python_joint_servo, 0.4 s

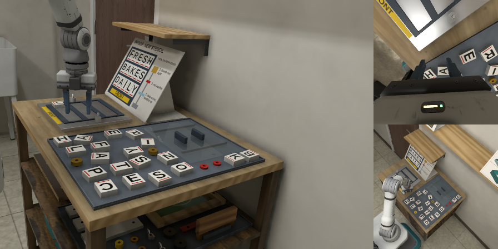R joints -30 31 122 0 27 -29, 443 224 87, 1 1 -100, 86 -51 0, 53. Torso joints 546. Base. Camera 72 -747 434, 61 71 -35, 78 -62 9
arm.servo_j([-0.529, 0.535, 2.124, 0.004, 0.472, -0.505])
arm.gripper.move(0.053)
torso.move(0.546)
base.move(0.000, 0.000, 0.000)

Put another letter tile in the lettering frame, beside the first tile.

arm.servo_j([-0.401, 0.538, 2.235, -0.015, 0.361, -0.532])
